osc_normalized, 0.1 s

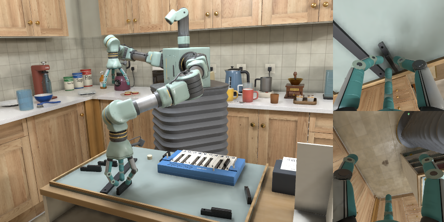R 375 -252 277, 0 0 -100, 0 100 0, 142, tips 0 -82 147, 71 41 147, -71 41 147. L 493 561 46, 0 0 -100, -77 64 0, 27, tips 0 21 147, 19 -11 147, -19 -11 147. Base. Camera 618 1488 505, -30 -93 -23, -95 32 -4

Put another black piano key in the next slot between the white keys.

[0.000, 0.000, 0.000, 0.000, 0.000, 0.000, -1.00, 0.000, 0.000, 0.000, 0.000, 0.000, 0.000, 0.000, 0.000, 0.000, 0.001, 0.000, -0.008, 0.000, 0.000, 0.000, 0.62, 0.000, 0.000, 0.000, 0.000, 0.000, 0.000, 0.000, 0.000, 0.000, 0.000, 0.000, 0.000]
